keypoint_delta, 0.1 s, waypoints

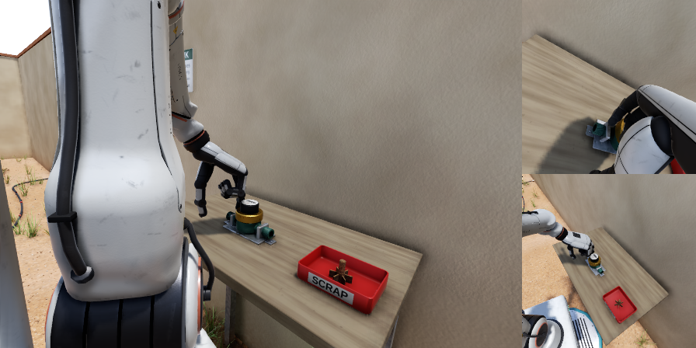R -95 254 658, 0 100 -2, 84 1 55, 58, tips 21 12 177, 22 122 178, 9 61 105, -14 57 94, -30 55 84. Camera 1099, 1 22 97, 100 -6 0

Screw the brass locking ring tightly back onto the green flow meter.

R550500498503501508497499500t500500500i499499500m500501500r500500500l500501500
